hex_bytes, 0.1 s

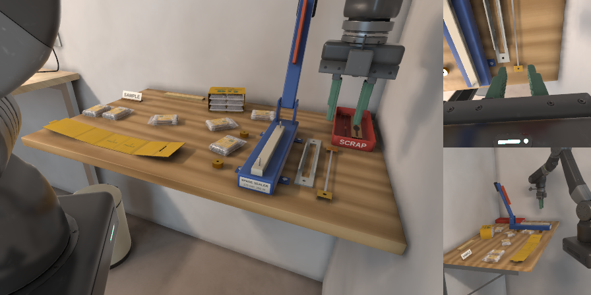R 221 162 428, 0 100 0, 91 0 -42, 33. Base. Camera 309, 0 47 88, 100 -1 0

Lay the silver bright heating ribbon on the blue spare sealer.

7E67FE824800800800B31800800800
